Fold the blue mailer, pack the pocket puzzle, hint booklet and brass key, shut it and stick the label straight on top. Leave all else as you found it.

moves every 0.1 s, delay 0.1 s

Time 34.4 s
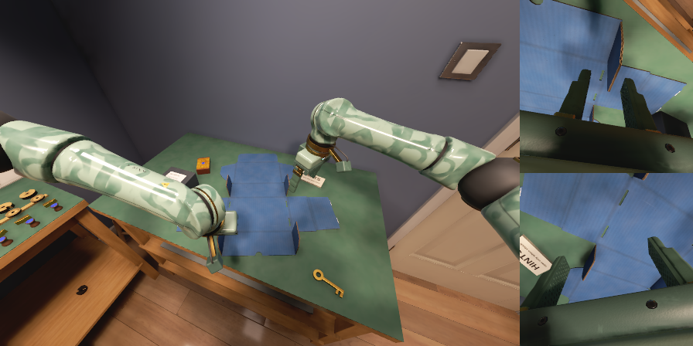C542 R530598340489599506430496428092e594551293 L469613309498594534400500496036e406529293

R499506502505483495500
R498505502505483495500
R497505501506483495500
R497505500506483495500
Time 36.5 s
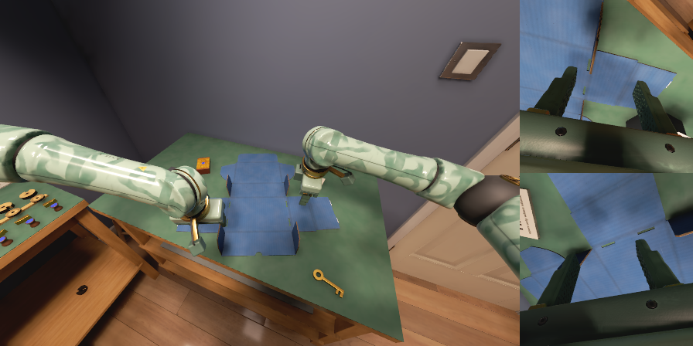C542 R535608337501598519464519409066e599557289 L458609315501597525400502497066e391527285

R529505493493536506500 L465500523493501498500
R530507494493536506500 L466505524493500498500
R530510496493536506500 L467509525493500499500
R529516499494536506500 L469514525492501499500
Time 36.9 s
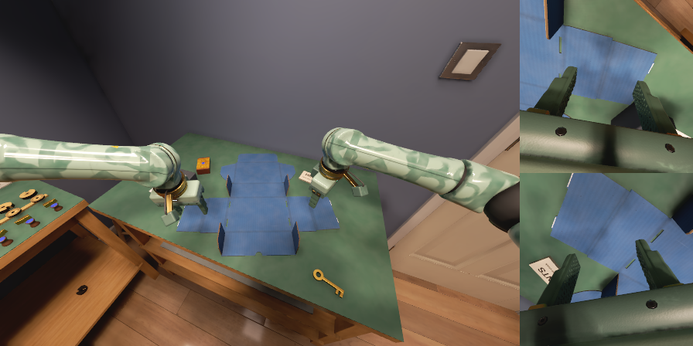C542 R548611334500600510422506438066e606555284 L443610325504599514400505497066e384531279

R526521502494535506500 L472518523492501499500
R521527506494535506500 L478526520493501498500
R516532508494533505500 L486533517494501498500
R509535506496522503500 L494537510496501499500
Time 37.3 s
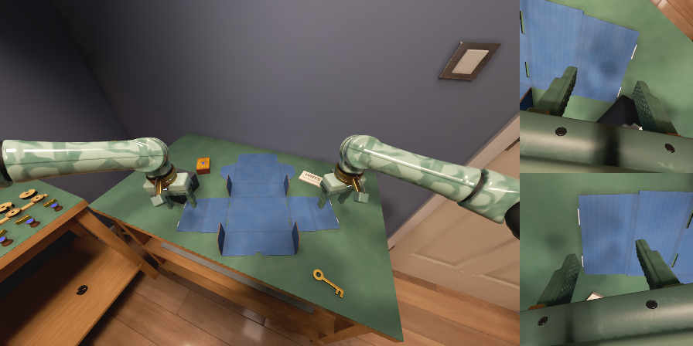C542 R558621335494600501401495485066e609559281 L432620334507600503400507498066e386539282

R502535502 L499536503
R498529500 L502530499
R498520499 L502521499e506509504
R498510500 L502510500
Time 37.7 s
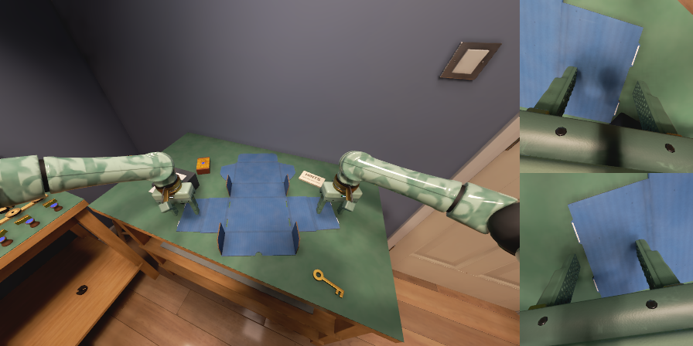C542 R559634336493600500400493499066e606565281 L431634335507600500400507498066e390546284

L501503500
hold
hold
R497504501 L507504498
